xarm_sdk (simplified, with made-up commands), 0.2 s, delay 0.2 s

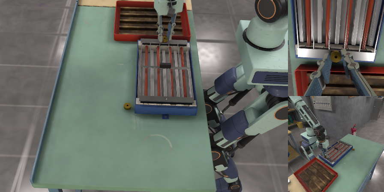R 379 -106 79, 0 0 -100, 94 33 0, 25. Base. Camera 476 982 941, -2 -66 -75, -100 -2 4
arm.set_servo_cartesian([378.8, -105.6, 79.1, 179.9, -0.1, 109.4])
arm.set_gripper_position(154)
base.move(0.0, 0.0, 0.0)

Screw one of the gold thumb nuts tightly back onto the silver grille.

arm.set_servo_cartesian([379.6, -104.9, 79.3, 179.9, -0.2, 57.7])
arm.set_gripper_position(81)
base.move(-0.1, 0.1, 0.0)
